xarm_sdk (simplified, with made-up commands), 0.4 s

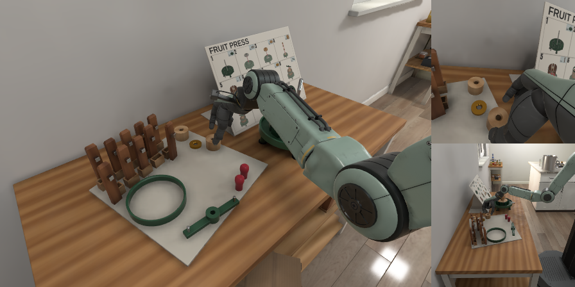R 722 -169 67, 19 29 -94, 85 -53 1, 41, tips 19 15 149, 19 97 150, 8 53 90, -13 48 80. Base. Camera 231 245 518, 60 -51 -61, -66 -75 -1
arm.set_servo_cartesian([721.6, -169.2, 67.2, 179.7, -19.9, 58.1])
arm.set_gripper_position(302)
arm.move_thumb(19.3, 14.9, 148.6)
arm.move_index(19.3, 97.2, 149.8)
arm.move_middle(8.1, 52.5, 89.5)
arm.move_ring(-13.3, 48.0, 79.6)
base.move(0.0, 0.0, 0.0)

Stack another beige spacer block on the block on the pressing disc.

arm.set_servo_cartesian([722.3, -169.2, 54.6, 179.5, -20.2, 58.4])
arm.set_gripper_position(277)
arm.move_thumb(19.3, 18.9, 148.6)
arm.move_index(19.3, 93.7, 149.8)
arm.move_middle(8.3, 52.3, 88.9)
arm.move_ring(-13.3, 48.0, 79.7)
base.move(-0.1, 0.0, 0.0)
